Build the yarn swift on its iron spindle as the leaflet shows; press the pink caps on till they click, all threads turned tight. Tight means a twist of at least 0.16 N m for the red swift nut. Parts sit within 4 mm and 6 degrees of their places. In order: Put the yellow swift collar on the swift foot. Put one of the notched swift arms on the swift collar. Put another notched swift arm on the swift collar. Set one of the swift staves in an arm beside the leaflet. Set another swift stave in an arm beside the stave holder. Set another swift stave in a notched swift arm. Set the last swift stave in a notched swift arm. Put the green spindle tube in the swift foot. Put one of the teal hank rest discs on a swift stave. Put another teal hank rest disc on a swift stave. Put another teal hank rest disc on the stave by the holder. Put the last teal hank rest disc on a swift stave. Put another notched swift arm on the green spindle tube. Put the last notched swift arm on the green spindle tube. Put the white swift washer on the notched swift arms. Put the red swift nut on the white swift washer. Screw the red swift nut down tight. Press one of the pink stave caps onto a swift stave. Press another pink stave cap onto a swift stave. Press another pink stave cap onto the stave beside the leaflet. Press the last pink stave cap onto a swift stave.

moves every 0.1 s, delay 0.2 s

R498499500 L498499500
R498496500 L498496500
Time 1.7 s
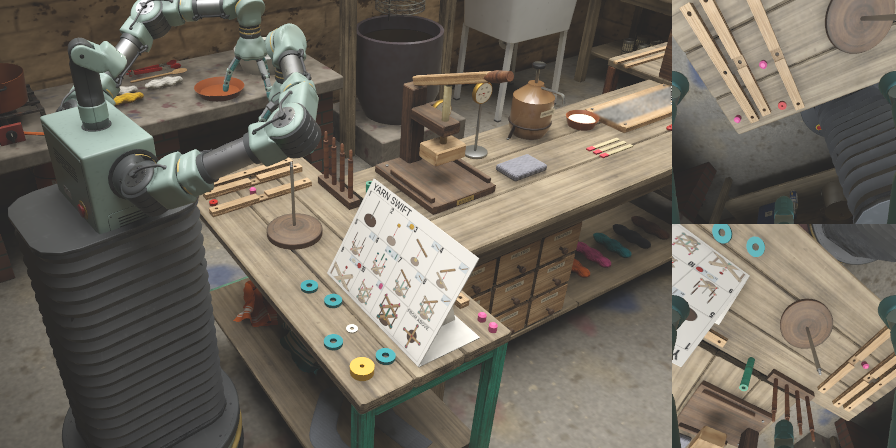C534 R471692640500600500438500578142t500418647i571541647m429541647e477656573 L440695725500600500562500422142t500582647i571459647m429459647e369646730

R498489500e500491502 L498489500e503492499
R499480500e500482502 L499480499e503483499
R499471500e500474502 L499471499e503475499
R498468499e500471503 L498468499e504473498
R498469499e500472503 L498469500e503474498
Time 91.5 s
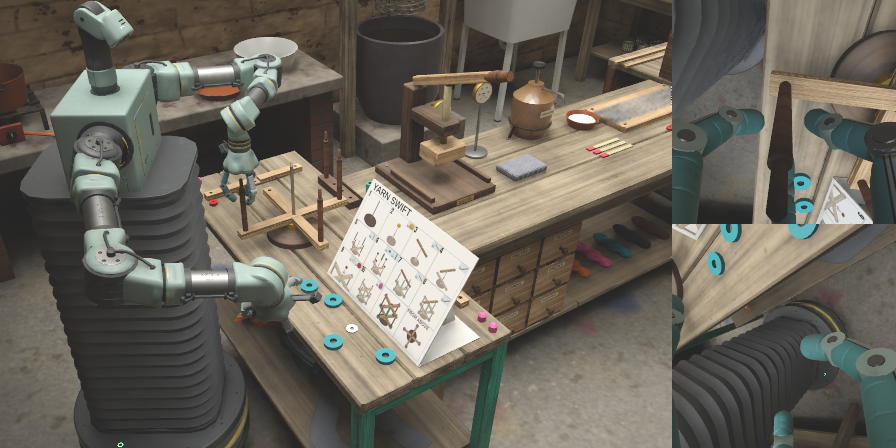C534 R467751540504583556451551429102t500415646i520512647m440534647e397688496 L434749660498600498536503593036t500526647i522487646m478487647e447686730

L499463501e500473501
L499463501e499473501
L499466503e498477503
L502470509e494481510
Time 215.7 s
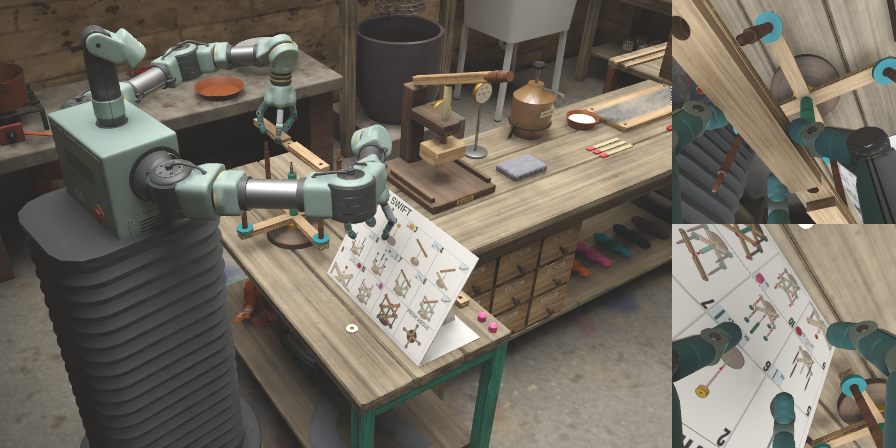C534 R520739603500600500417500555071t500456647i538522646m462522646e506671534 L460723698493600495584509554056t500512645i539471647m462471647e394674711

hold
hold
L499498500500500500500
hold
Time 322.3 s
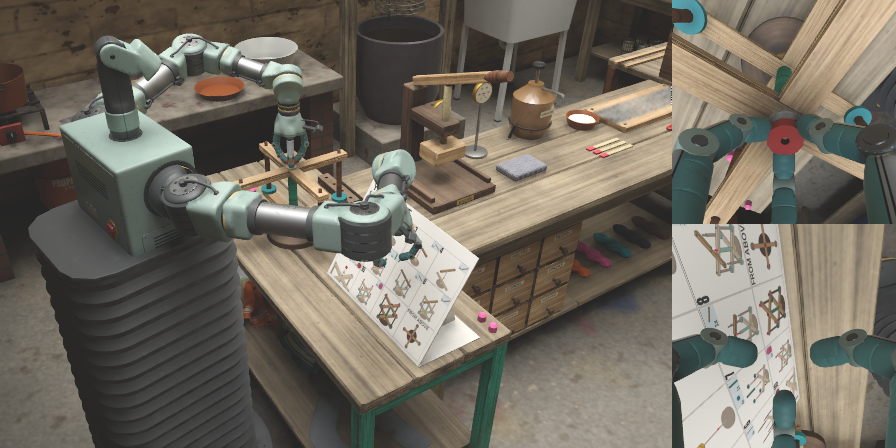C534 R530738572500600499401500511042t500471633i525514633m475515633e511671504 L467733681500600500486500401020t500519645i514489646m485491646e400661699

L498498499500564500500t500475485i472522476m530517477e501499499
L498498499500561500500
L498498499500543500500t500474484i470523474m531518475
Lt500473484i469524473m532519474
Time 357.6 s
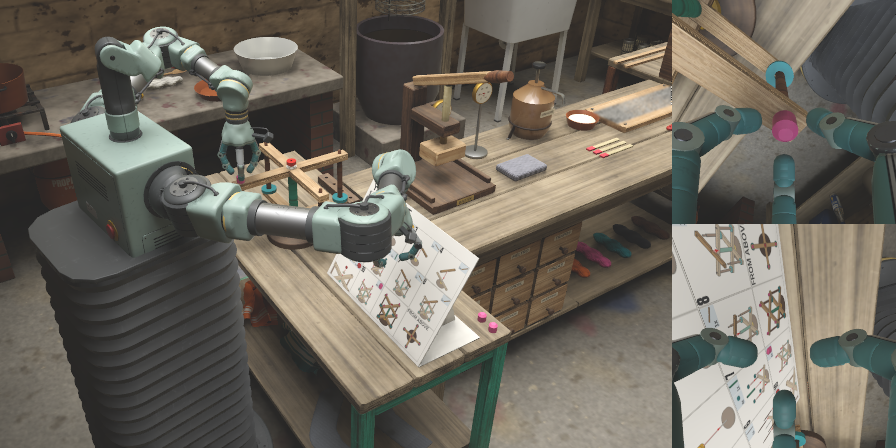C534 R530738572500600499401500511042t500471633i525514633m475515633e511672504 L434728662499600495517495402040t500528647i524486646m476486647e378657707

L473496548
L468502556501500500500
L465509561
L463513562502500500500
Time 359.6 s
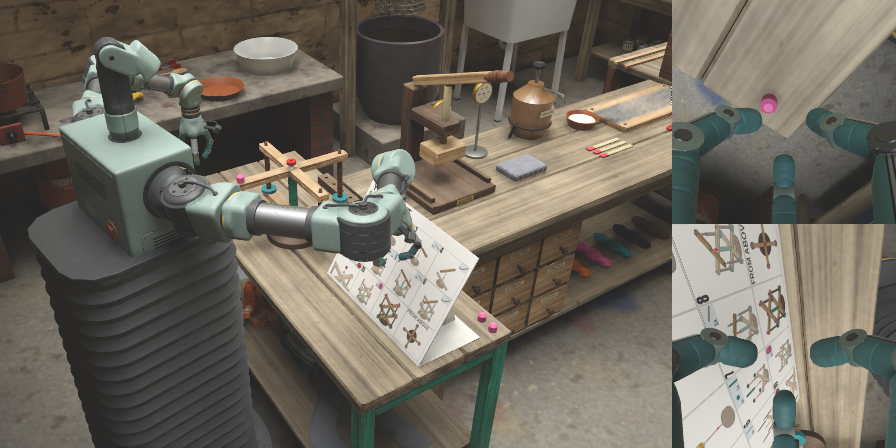C534 R530738572500600499401500511042t500471633i525514633m475515633e511672504 L383771752500600498517499401040t500528647i524486646m476486647e337683710

L498516502
hold
L500500499501500500500
hold
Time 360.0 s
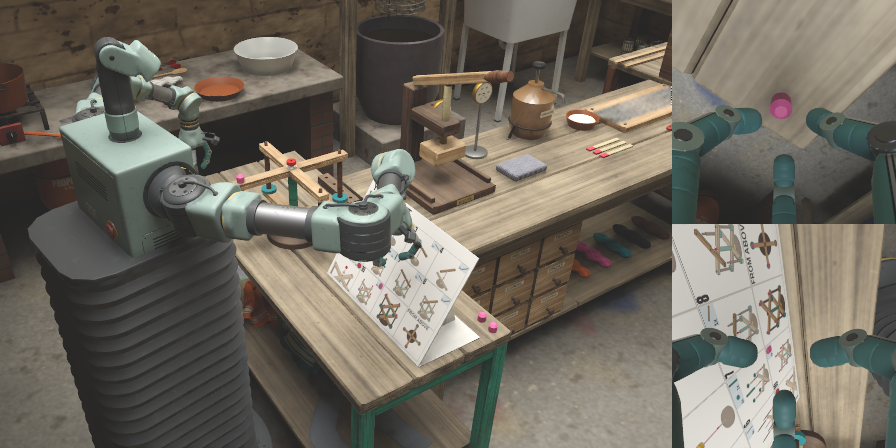C534 R530738572500600499401500511042t500471633i525514633m475515633e511672504 L381781756500600499517499401040t500528647i524486646m476486647e339687711

hold
L501503499
L502508499501500500500
L502513499
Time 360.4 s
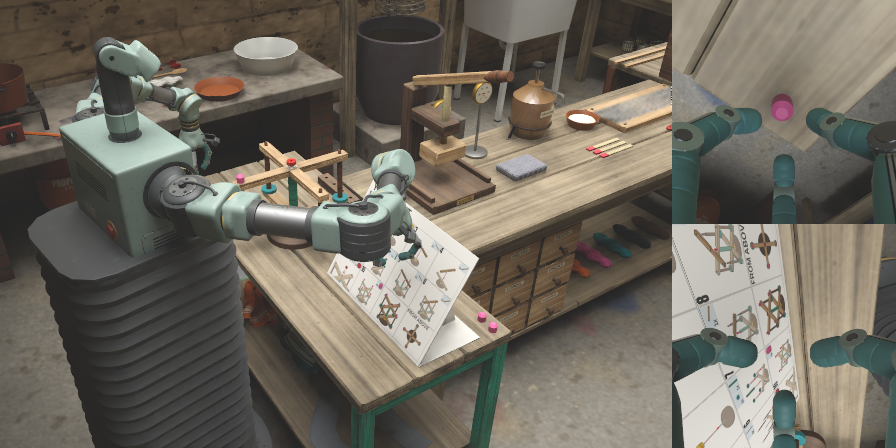C534 R530738572500600499401500511042t500471633i525514633m475515633e511672504 L381781756500600500517500401040t500528647i524486646m476486647e339687711

L501515499
L500516499
L500514499
L500512499
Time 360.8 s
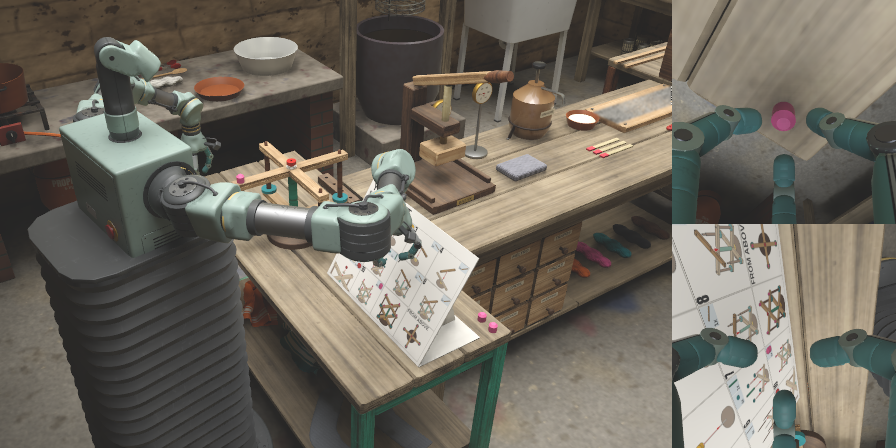C534 R530738572500600499401500511042t500471633i525514633m475515633e511672504 L382786756500600500517500401040t500528647i524486646m476486647e342690711

L500509499
hold
L499501499
hold
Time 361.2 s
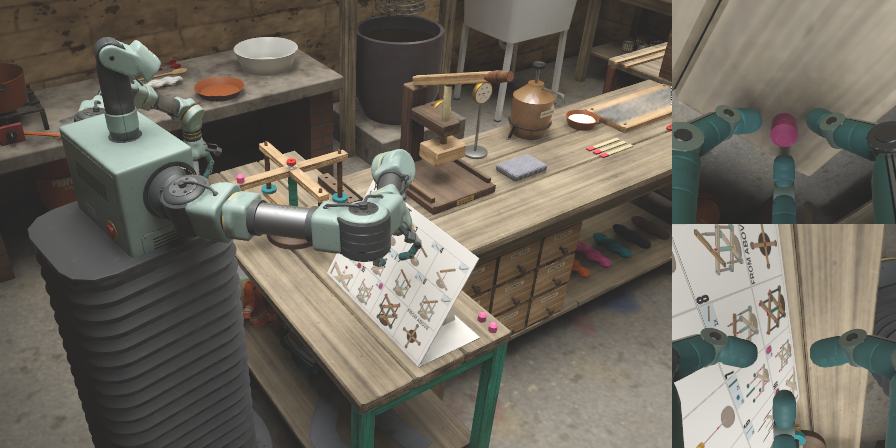C534 R530738572500600499401500511042t500471633i525514633m475515633e511672504 L382791756500600500517500401040t500528647i524486646m476486647e344693711

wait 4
L500498498
hold
hold
hold
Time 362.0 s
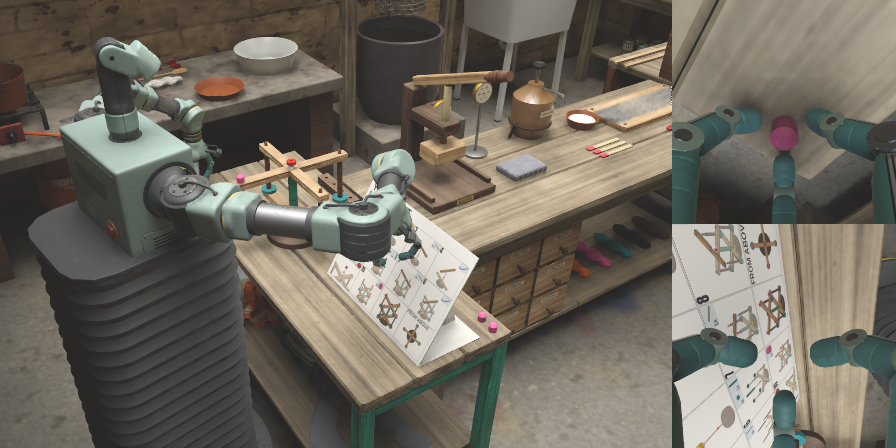C534 R530738572500600499401500511042t500471633i525514633m475515633e511672504 L382791756500600500517500401040t500528647i524486646m476486647e343693711

Lt500496500i497502500m504502500
Lt500495500i496502500m505503500
Lt500495500m505503500
Lt500495500i496502500m505503500
Lt500495500i496502500m505503500
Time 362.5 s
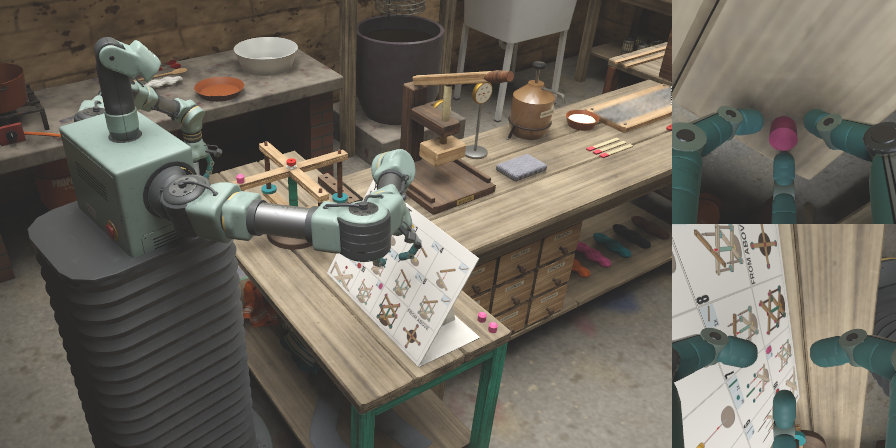C534 R530738572500600499401500511042t500471633i525514633m475515633e511672504 L382791756500600500517500401032t500524647i521488646m479488647e343693711

Lt500495500i496502500m505503500
Lt500495500i496502500m505503500
Lt500495500i496502500m505503500
Lt500499500i500501500m502501499
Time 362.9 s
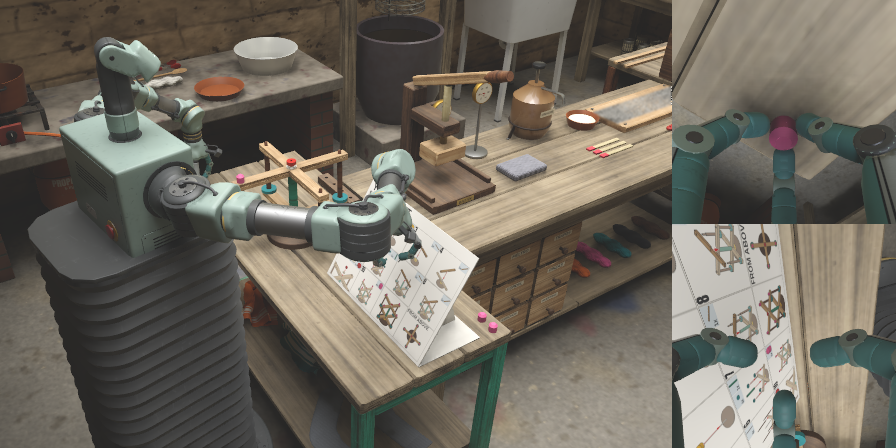C534 R530738572500600499401500511042t500471633i525514633m475515633e511672504 L382791756500600500517500401021t500518647i517490646m485491647e343693711

Lt500496497i495503497m507504496
Lt500492495i490506494m512507493
Lt500489494i486508492m514508491
Li487507493m513508492
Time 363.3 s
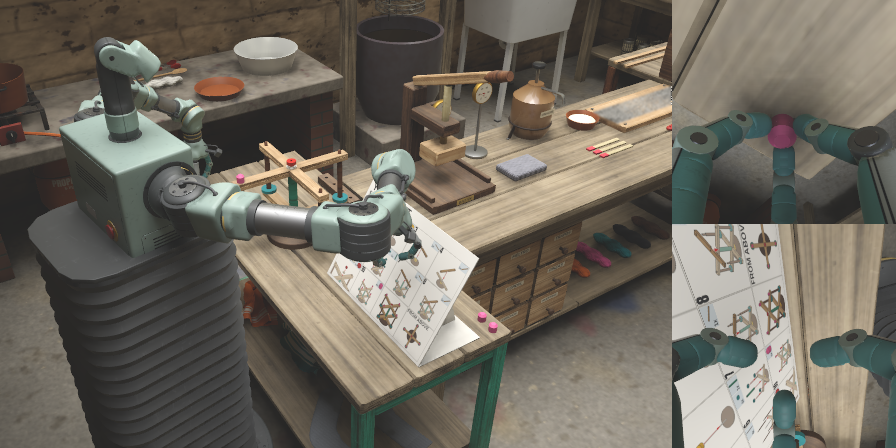C534 R530738572500600499401500511042t500471633i525514633m475515633e511672504 L382791756500600500517500401018t500516646i516491646m487492647e343693711

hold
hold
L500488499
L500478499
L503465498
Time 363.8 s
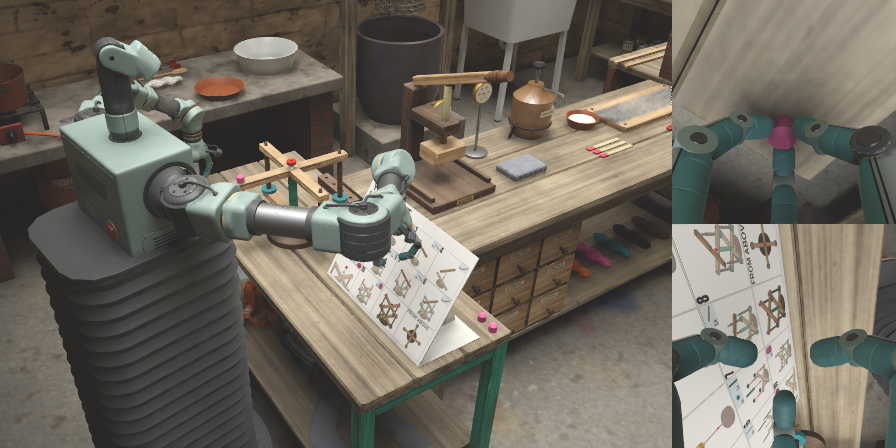C534 R530738572500600499401500511042t500471633i525514633m475515633e511672504 L382791756500600500517500401016t500516646i515491646m487493646e343692711

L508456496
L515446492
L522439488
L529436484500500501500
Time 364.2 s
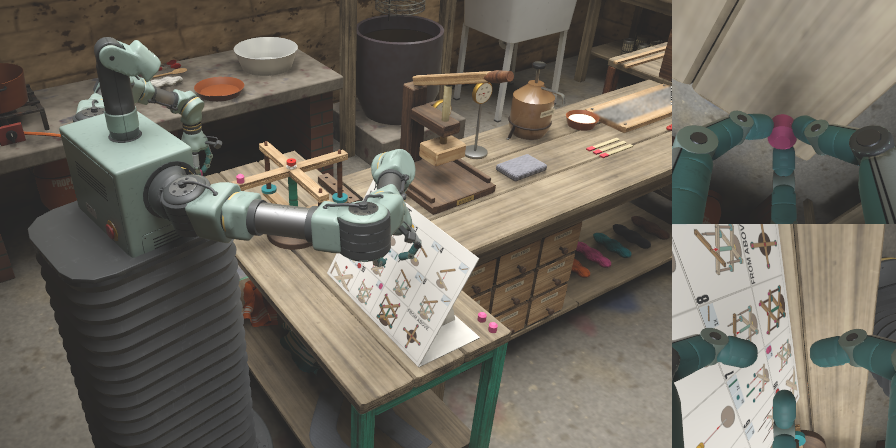C534 R530738572500600499401500511042t500471633i525514633m475515633e511672504 L384779755500600501517501401016t500516646i515491646m487493646e339685711

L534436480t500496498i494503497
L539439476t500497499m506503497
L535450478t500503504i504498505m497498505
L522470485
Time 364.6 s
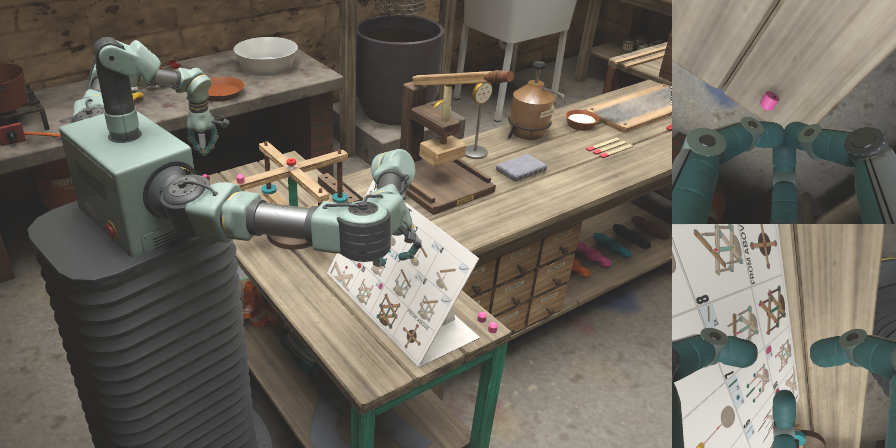C534 R530738572500600499401500511042t500471633i525514633m475515633e511672504 L395757750499600501517501401000t500509643i507496642m495497642e340674711

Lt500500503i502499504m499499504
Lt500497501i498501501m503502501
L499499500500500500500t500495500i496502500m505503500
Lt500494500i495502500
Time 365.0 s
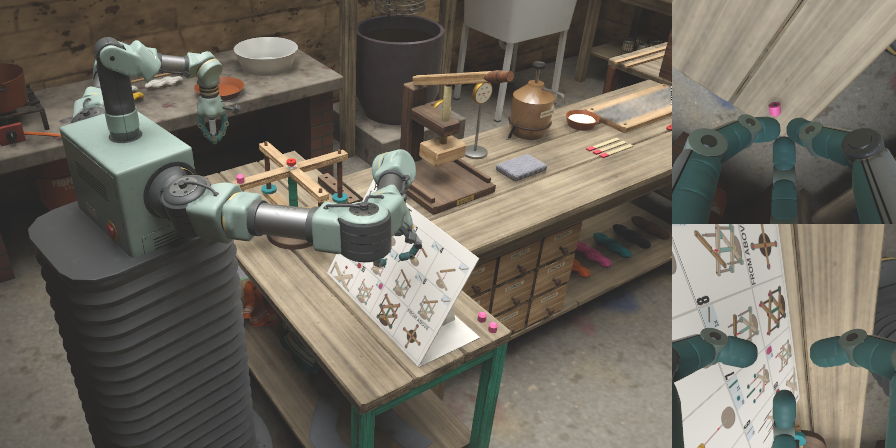C534 R530738572500600499401500511042t500471633i525514633m475515633e511672504 L402747745499600501517501401005t500510647i511494647m492496647e342671711

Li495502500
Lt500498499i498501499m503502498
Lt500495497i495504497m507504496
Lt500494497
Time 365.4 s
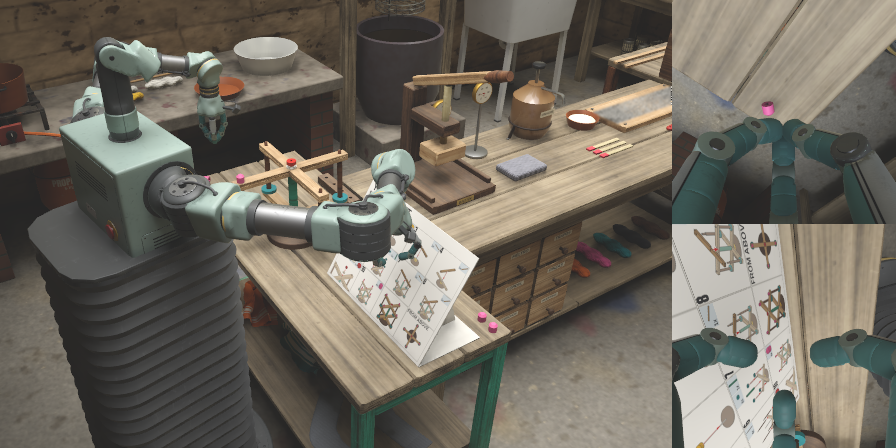C534 R530738572500600499401500511042t500471633i525514633m475515633e511672504 L402747745499600501517501401000t500507648i508495648m494496649e343671711

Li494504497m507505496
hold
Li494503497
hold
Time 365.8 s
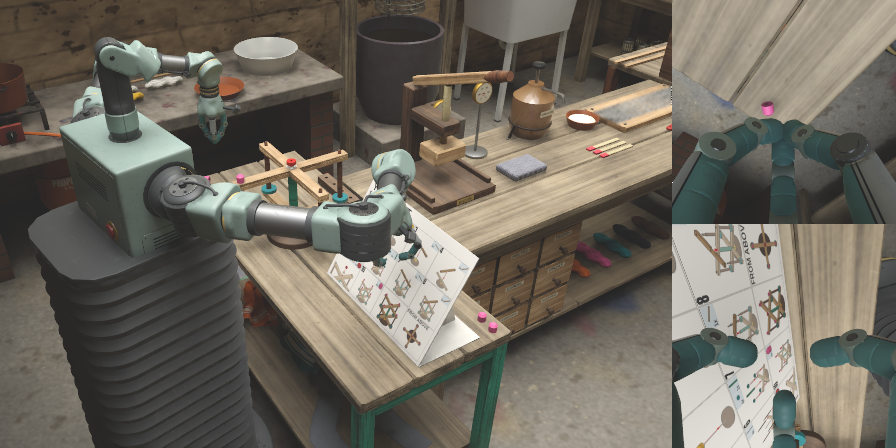C534 R530738572500600499401500511042t500471633i525514633m475515633e511672504 L402747745499600501517501401000t500507648i507496647m494496648e343671711

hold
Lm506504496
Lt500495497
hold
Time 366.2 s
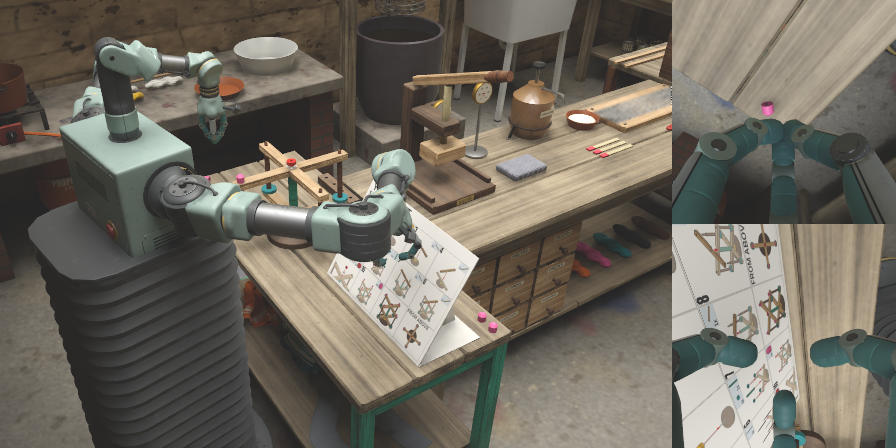C534 R530738572500600499401500511042t500471633i525514633m475515633e511672504 L402747745499600501517501401000t500507648i507496647m494496648e343671711

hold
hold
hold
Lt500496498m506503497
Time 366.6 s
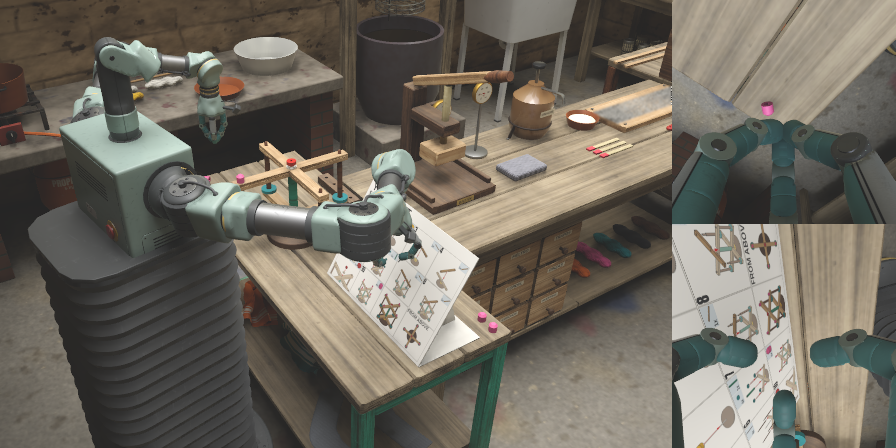C534 R530738572500600499401500511042t500471633i525514633m475515633e511672504 L402747745499600501517501401000t500507647i507496647m494496648e343671711

hold
hold
Lt500505499i503499500m496498500
hold
Lt500510503i503498500m496498500
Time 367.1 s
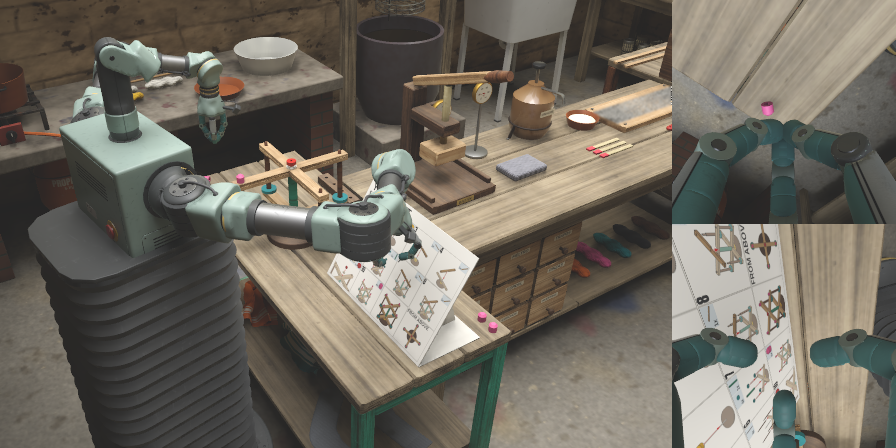C534 R530738572500600499401500511042t500471633i525514633m475515633e511672504 L402747745499600501517501401000t500508647i507496647m494496648e343671711

Lt500511503i503498500m496498500
Lt500511503m496498500
Lt500510503
Lt500511503m497499500
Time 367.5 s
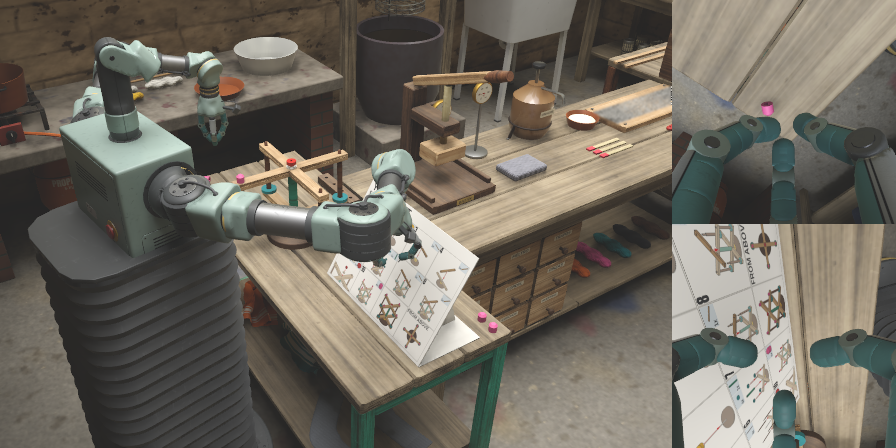C534 R530738572500600499401500511042t500471633i525514633m475515633e511672504 L402747745499600501517501401015t500521649i511494647m489493648e343671711

Lt500511502m497499500
Lt500511502m497498500
Lt500511501m497498500
Lt500511501m497498500
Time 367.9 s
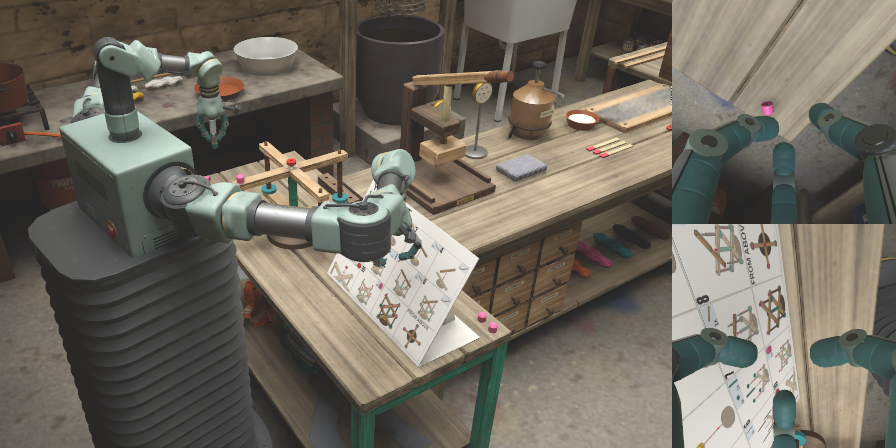C534 R530738572500600499401500511042t500471633i525514633m475515633e511672504 L402747745499600501517501401027t500534653i511493647m485492648e343671711

Lt500511500m497498499
Lt500511500m497498500
L499499499500499500500t500511500m497498500
L495504503500494499500t500511499m497498499
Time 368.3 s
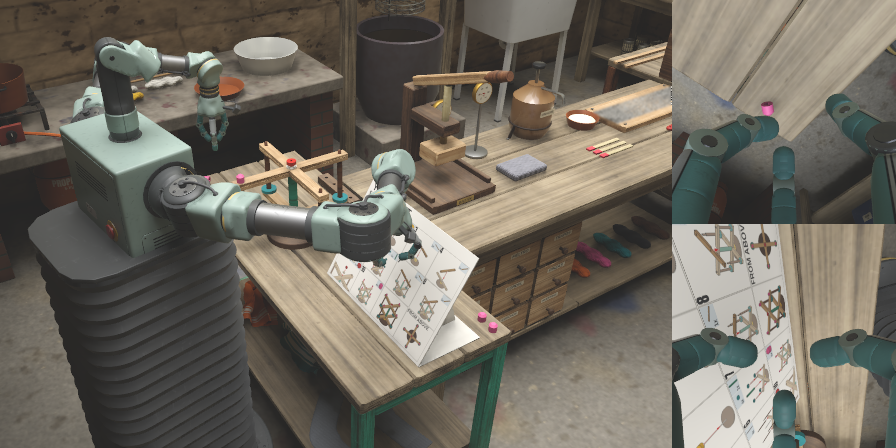C534 R530738572500600499401500511042t500471633i525514633m475515633e511672504 L402747745499600501517501401039t500548653i511493647m482489647e343671711

L491509508500488498500t500511499m497499500
L486515512500480497500t500511498m497499499
L484518514499474497500t500511498m496498500
L483520515498468496500t500511498
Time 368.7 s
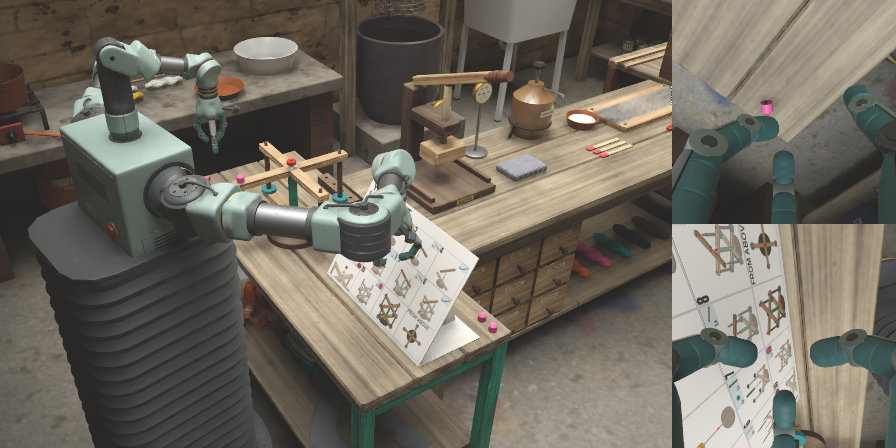C534 R530738572500600499401500511042t500471633i525514633m475515633e511672504 L400750747501600501529500404051t500562652i511493647m479488647e341673711

L484521515498464495500t500511497m496497500
L485521515498462495500t500511497m496497500
L485521514497461495500t500510496m496497500
L486521513497461496500t500508497m495497500
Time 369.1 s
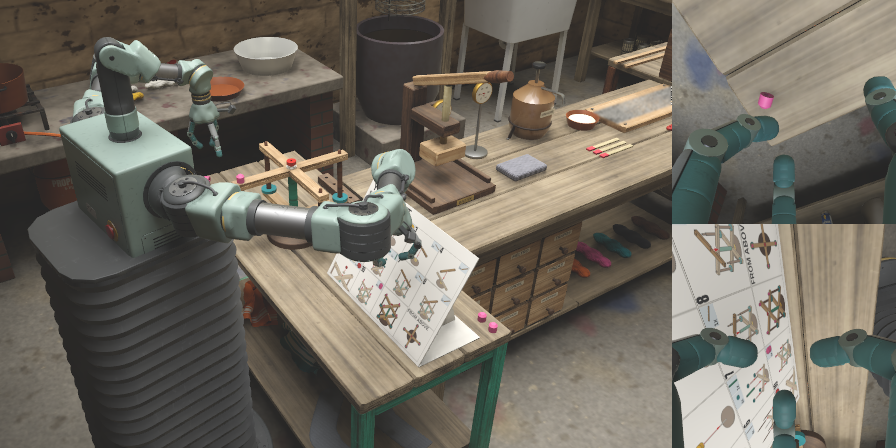C534 R530738572500600499401500511042t500471633i525514633m475515633e511672504 L395758753506600499565495424064t500577649i511493647m474485646e339678711

L487523512496461496500t500506497m495498500
L489525511495461496500t500503499m496498500
L490526510495462496500t500502499
L493527508495466496500
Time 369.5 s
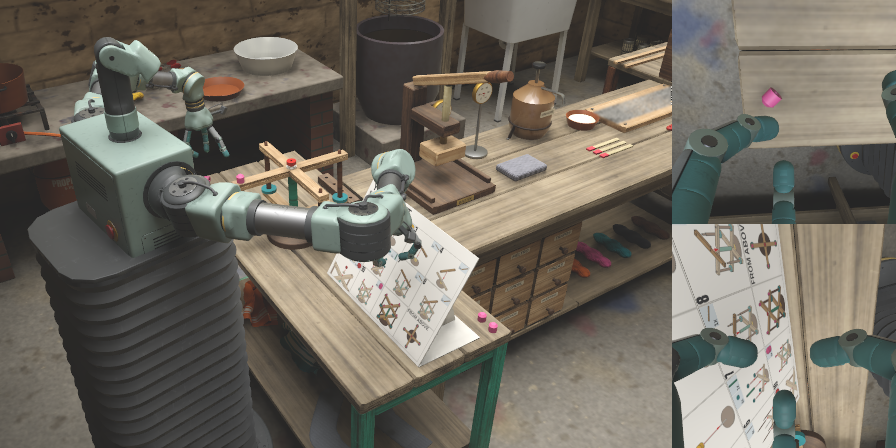C534 R530738572500600499401500511042t500471633i525514633m475515633e511672504 L390767758511599498592489463074t500585646i511493647m469482647e338684710

L496527506496471497500t500502499
L499526503497478497500t500501500
L500522501498486498500
L501514500499493499500t500501500
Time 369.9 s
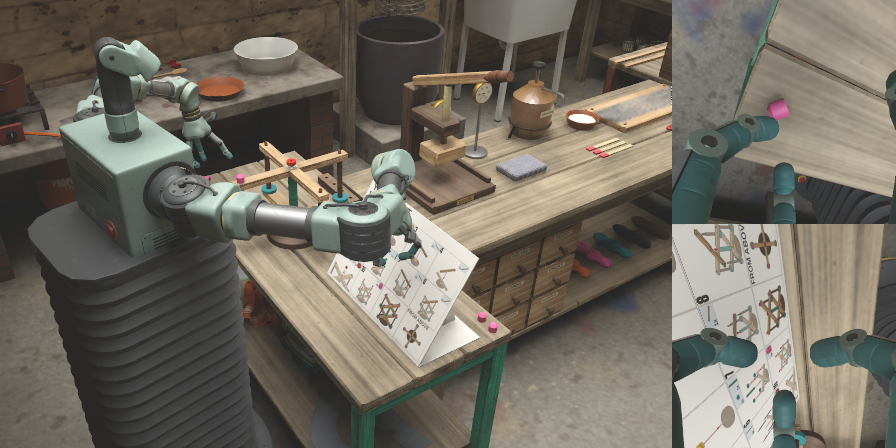C534 R530738572500600499401500511042t500471633i525514633m475515633e511672504 L389777761516599497599484501076t500587645i511493647m468481647e340690710

L500506499
hold
hold
hold
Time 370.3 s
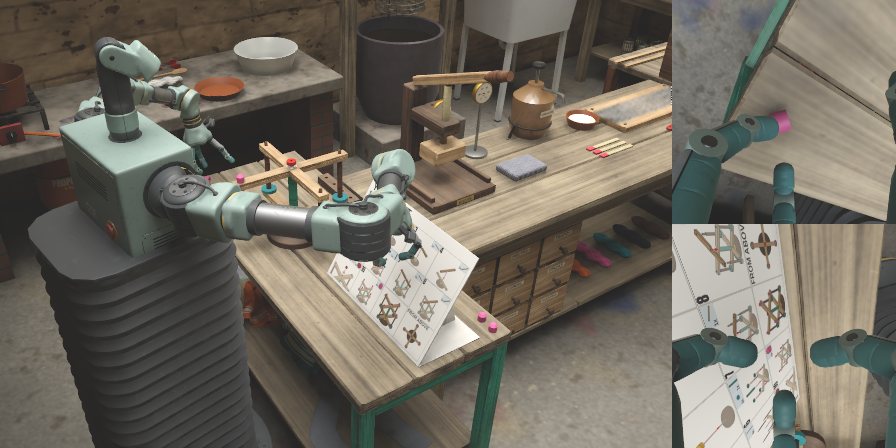C534 R530738572500600499401500511042t500471633i525514633m475515633e511672504 L389781761517598497598483507077t500588645i511493647m468481647e341693710

L500503499t500499500
L501508499
L503513498
L503515498
L503516498
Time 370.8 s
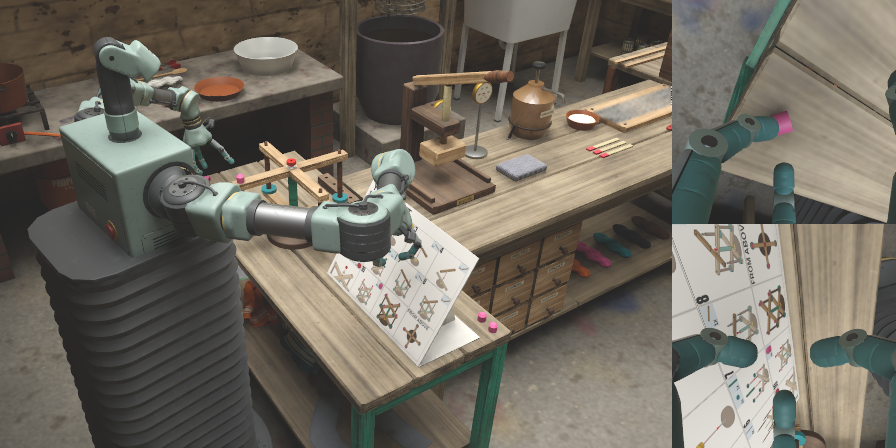C534 R530738572500600499401500511042t500471633i525514633m475515633e511672504 L389783761517598497598483507076t500587645i511493647m468481647e342694710

L502515499
L502512498
L502509498
hold
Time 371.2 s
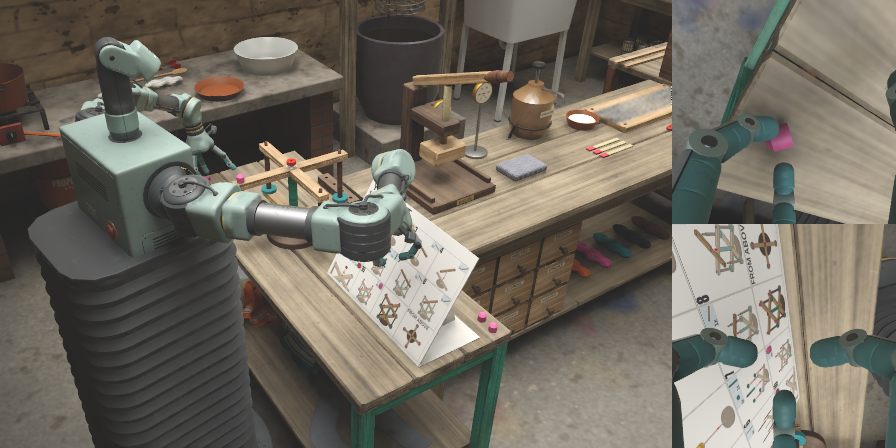C534 R530738572500600499401500511042t500471633i525514633m475515633e511672504 L390789761517598497598483507076t500587645i511493647m468481647e345698710

hold
L500499499
hold
hold
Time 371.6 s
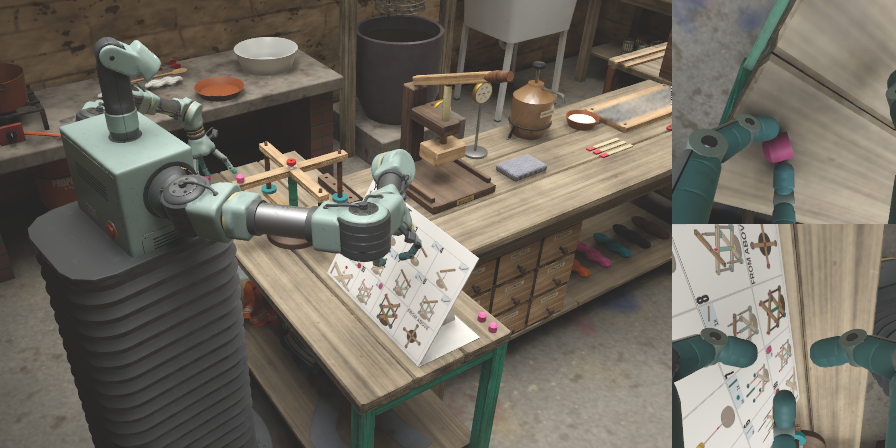C534 R530738572500600499401500511042t500471633i525514633m475515633e511672504 L391791761517598497598483507076t500587645i511493647m468481647e346699710

Li497502499m506504500
Li497502500m504503502
Lm504503502
Lm505502501
Lm505502501
Lm505502501
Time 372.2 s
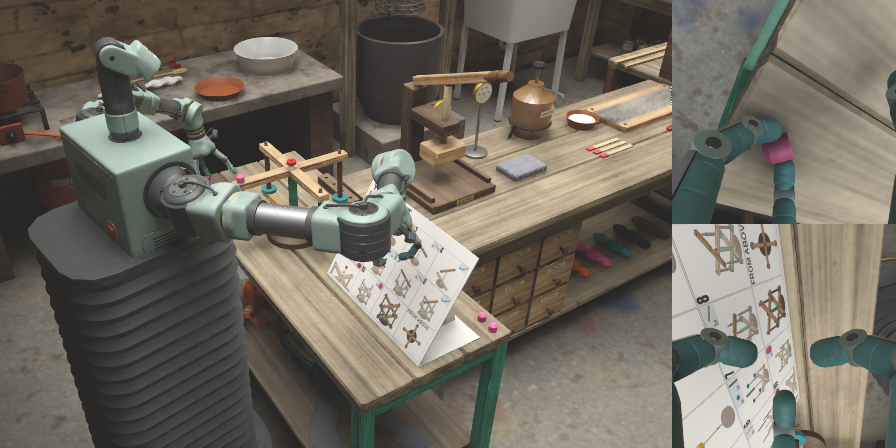C534 R530738572500600499401500511042t500471633i525514633m475515633e511672504 L391791761517598497598483507070t500587645i509495647m472484648e346699710

Li499500499m505503501
Lm505503501
Li498499498
Li497499498m506503499
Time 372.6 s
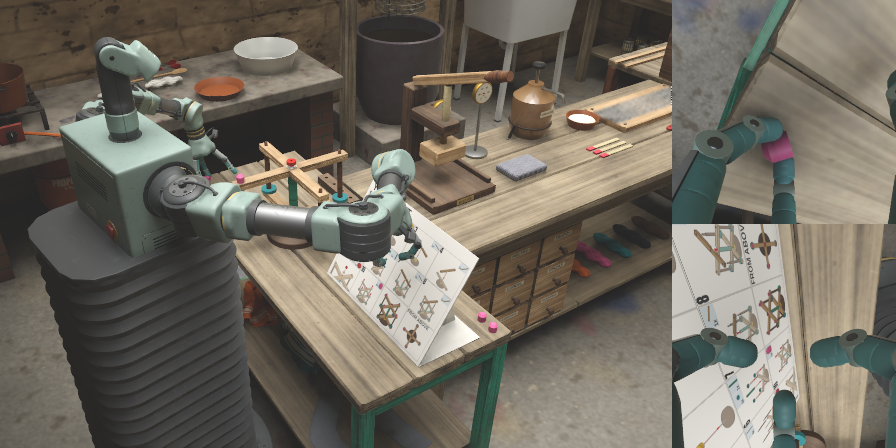C534 R530738572500600499401500511042t500471633i525514633m475515633e511672504 L391791761517598497598483507068t500587645i509495647m476486650e346699710

Li496499498m506503499
Li495499499
Li494499499
Li493499500
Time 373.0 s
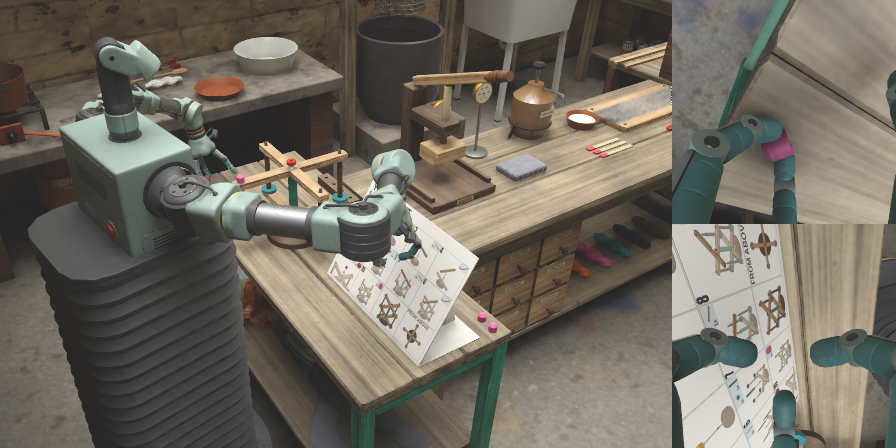C534 R530738572500600499401500511042t500471633i525514633m475515633e511672504 L391791761517598497598483507067t500587645i510495646m477487651e346699710

hold
Li493500499
L499498499501499500500i493501497
L499490498500498499500
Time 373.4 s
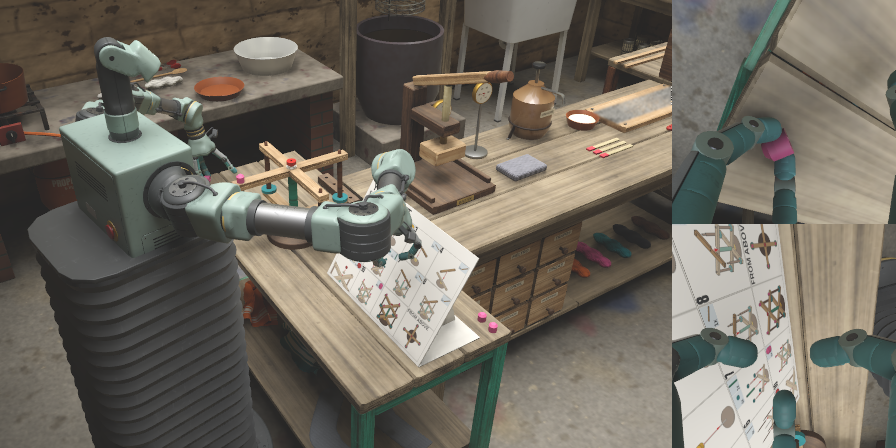C534 R530738572500600499401500511042t500471633i525514633m475515633e511672504 L391791761517598497598483507067t500587645i509494648m476487651e346699710

L499479498498496499500i496499497
L499465497495490497500i498498498
L500455494491484495500i499497498
L501449490487477493500i498498498
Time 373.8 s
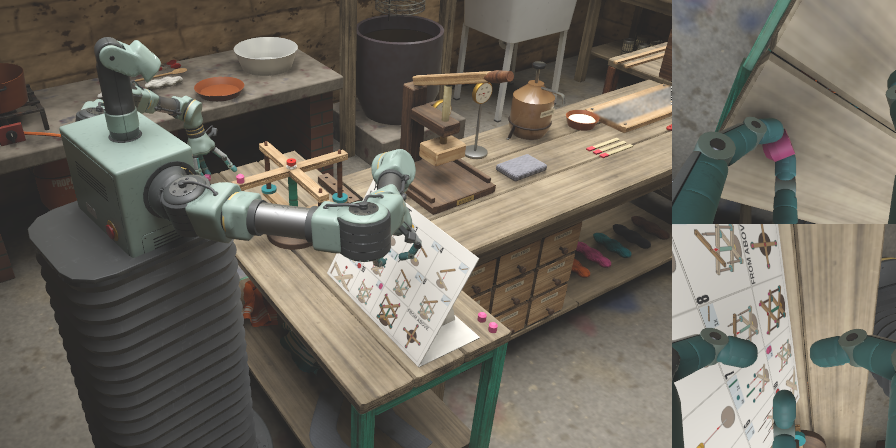C534 R530738572500600499401500511042t500471633i525514633m475515633e511672504 L391787761518598497598482510067t500587645i509495647m476488651e344696710

L502447486483473492500e484476500
L504448482480471493500e485480499
L505451480478470494500e487484499
L506456479476470495500e489488498
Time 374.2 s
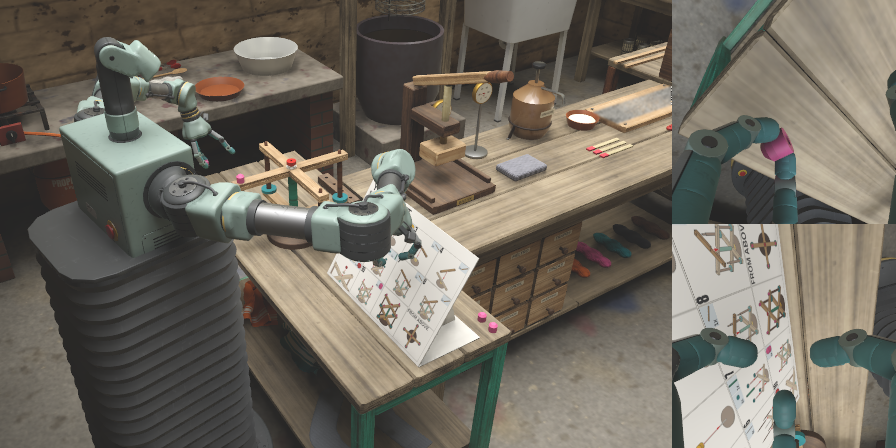C534 R530738572500600499401500511042t500471633i525514633m475515633e511672504 L392769757528595488589479540068t500587645i510493646m477488651e336687710

L507459478475470496500e490491498
L508462478475471497500
L510464477474472498500
L511466476473473499500
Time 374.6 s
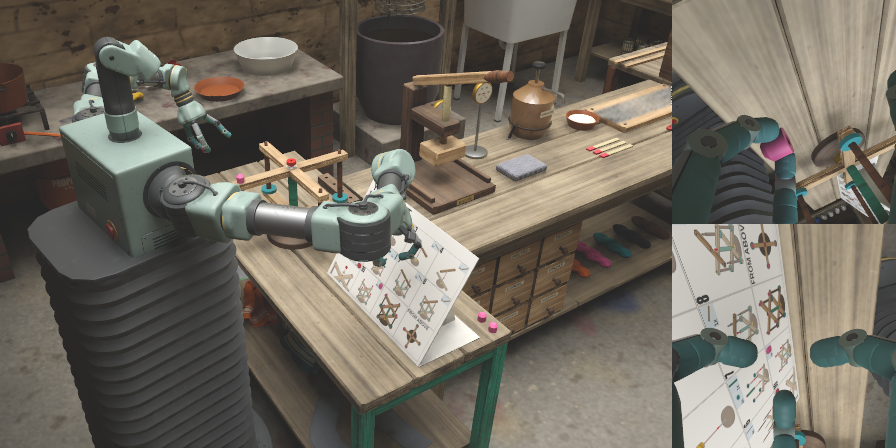C534 R530738572500600499401500511042t500471633i525514633m475515633e511672505 L394754750541588474567491574068t500587645i511493646m477488651e331683709

L513467475471474500500
L514470475470475501500
L516471475469476502500
L519473475469478504500
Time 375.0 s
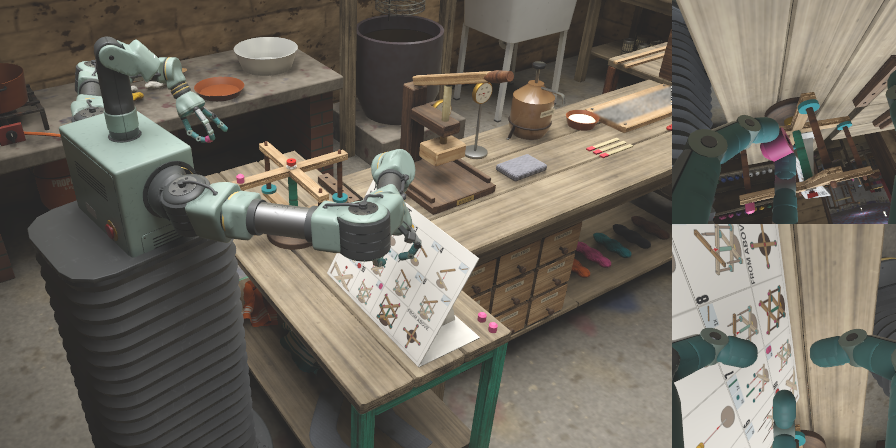C534 R530738572500600499401500511042t500471633i525514633m475515633e511672505 L399742741552576462539518590068t500587645i511493646m477488651e327682708

L521475474468479505500
L523477474468480505500
L526479473467481506500
L530481474466483507500
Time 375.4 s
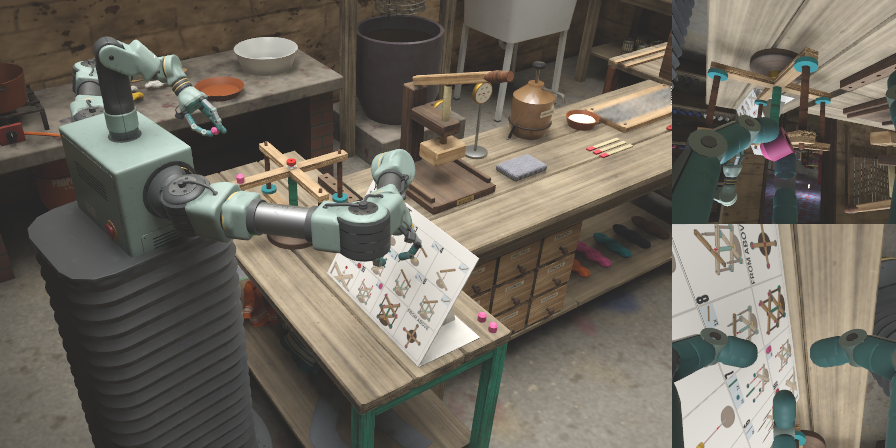C534 R530738572500600499401500511042t500471633i525514633m475515633e511672505 L406733732561562451513553584068t500587645i511493646m477488651e326682707

L534484474465484507500
L539489475465486508500e521505506
L543493476465487509500
L548499480467489509500
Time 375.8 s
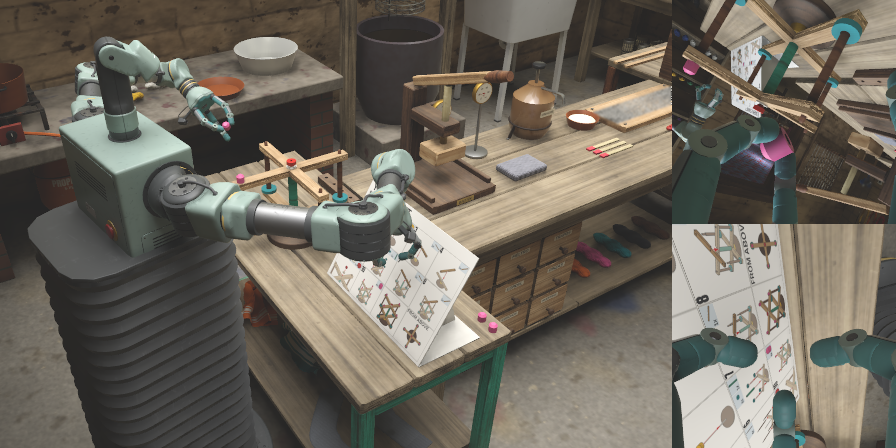C534 R530738572500600499401500511042t500471633i525514633m475515633e511672505 L417727723567545442492583555068t500587645i511493646m477488651e330684708

L549504484469491509500
L545510488474493507500
L538514493479495506500
L525515496486497504500
